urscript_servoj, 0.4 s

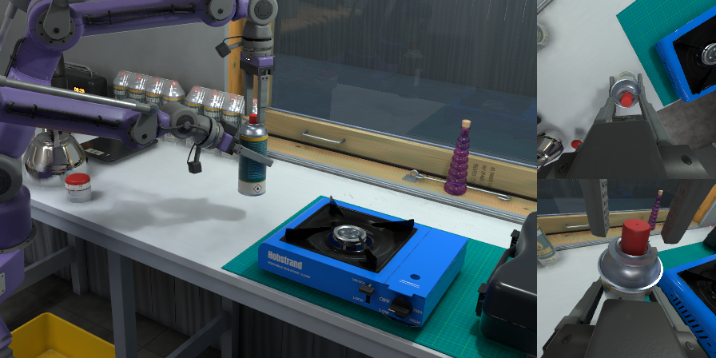R joints -66 48 105 -11 26 3, 322 613 957, 37 78 -50, 90 -43 0, 67. L joints 53 20 79 7 85 11, 316 599 1064, 0 0 -100, 90 -43 0, 44. Torso joints 263. Camera 1064 -556 1503, -48 78 -40, 84 53 4
servoj([-1.1442, 0.8453, 1.8315, -0.1899, 0.4619, 0.0529]) # right
rq_move(42) # right
servoj([0.9206, 0.3556, 1.3796, 0.1236, 1.4774, 0.1953]) # left
rq_move(115) # left
set_torso([0.263])

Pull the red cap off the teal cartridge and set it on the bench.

servoj([-1.1443, 0.8432, 1.8315, -0.1902, 0.4617, 0.0534]) # right
rq_move(74) # right
servoj([0.9192, 0.3555, 1.3972, 0.1232, 1.4779, 0.1962]) # left
rq_move(242) # left
